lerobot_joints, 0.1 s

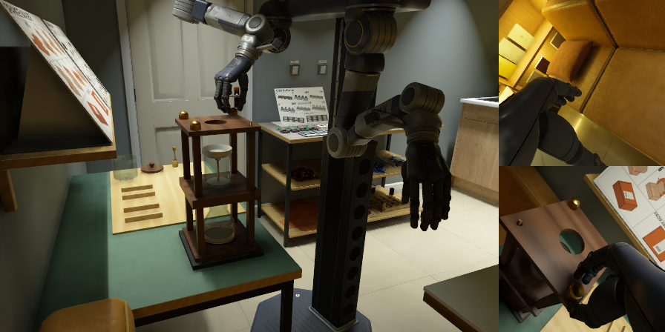R joints 18 108 -96 126 64 -82 103, 359 -9 390, 0 -1 -100, 98 18 0, 32, tips 15 23 124, 24 70 126, 6 71 126, -10 41 62, -22 39 57. L joints 84 -6 -8 123 17 -84 -27, 224 481 237, 0 0 -100, -70 -72 0, 96, tips 15 12 123, 21 -106 124, 4 -106 125, -13 -107 122, -28 -104 102. Torso joints 765. Base. Camera 853 857 547, -51 -80 -32, -85 53 0
{"right_j1.pos": 17.7, "right_j2.pos": 107.6, "right_j3.pos": -95.7, "right_j4.pos": 125.9, "right_j5.pos": 64.1, "right_j6.pos": -82.0, "right_j7.pos": 103.3, "right_grip.pos": 33, "right_thumb_x.pos": 14.5, "right_thumb_y.pos": 23.4, "right_thumb_z.pos": 124.2, "right_index_x.pos": 23.9, "right_index_y.pos": 70.3, "right_index_z.pos": 125.5, "right_middle_x.pos": 6.4, "right_middle_y.pos": 70.8, "right_middle_z.pos": 125.7, "right_ring_x.pos": -10.2, "right_ring_y.pos": 40.7, "right_ring_z.pos": 62.4, "right_little_x.pos": -21.6, "right_little_y.pos": 39.5, "right_little_z.pos": 56.7, "left_j1.pos": 83.6, "left_j2.pos": -6.1, "left_j3.pos": -7.6, "left_j4.pos": 123.3, "left_j5.pos": 17.0, "left_j6.pos": -84.4, "left_j7.pos": -27.1, "left_grip.pos": 100, "left_thumb_x.pos": 15.0, "left_thumb_y.pos": 12.0, "left_thumb_z.pos": 123.1, "left_index_x.pos": 21.1, "left_index_y.pos": -105.7, "left_index_z.pos": 124.2, "left_middle_x.pos": 4.0, "left_middle_y.pos": -106.2, "left_middle_z.pos": 125.3, "left_ring_x.pos": -12.6, "left_ring_y.pos": -106.9, "left_ring_z.pos": 121.5, "left_little_x.pos": -28.2, "left_little_y.pos": -104.4, "left_little_z.pos": 102.2, "t1.pos": 765.1, "forward.pos": 0.0, "left.pos": 0.0, "turn_left.pos": 0.0}

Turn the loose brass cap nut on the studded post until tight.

{"right_j1.pos": 30.4, "right_j2.pos": 105.4, "right_j3.pos": -94.0, "right_j4.pos": 127.5, "right_j5.pos": 63.5, "right_j6.pos": -63.0, "right_j7.pos": 73.9, "right_grip.pos": 34, "right_thumb_x.pos": 14.6, "right_thumb_y.pos": 23.2, "right_thumb_z.pos": 124.2, "right_index_x.pos": 23.9, "right_index_y.pos": 70.3, "right_index_z.pos": 125.5, "right_middle_x.pos": 6.4, "right_middle_y.pos": 70.8, "right_middle_z.pos": 125.7, "right_ring_x.pos": -10.3, "right_ring_y.pos": 40.0, "right_ring_z.pos": 65.6, "right_little_x.pos": -21.1, "right_little_y.pos": 39.1, "right_little_z.pos": 59.6, "left_j1.pos": 83.6, "left_j2.pos": -6.1, "left_j3.pos": -7.6, "left_j4.pos": 123.3, "left_j5.pos": 17.1, "left_j6.pos": -84.3, "left_j7.pos": -27.2, "left_grip.pos": 100, "left_thumb_x.pos": 15.0, "left_thumb_y.pos": 12.0, "left_thumb_z.pos": 123.1, "left_index_x.pos": 21.1, "left_index_y.pos": -105.7, "left_index_z.pos": 124.2, "left_middle_x.pos": 4.0, "left_middle_y.pos": -106.2, "left_middle_z.pos": 125.3, "left_ring_x.pos": -12.6, "left_ring_y.pos": -106.9, "left_ring_z.pos": 121.5, "left_little_x.pos": -28.2, "left_little_y.pos": -104.4, "left_little_z.pos": 102.2, "t1.pos": 765.1, "forward.pos": 0.1, "left.pos": 0.1, "turn_left.pos": 0.0}
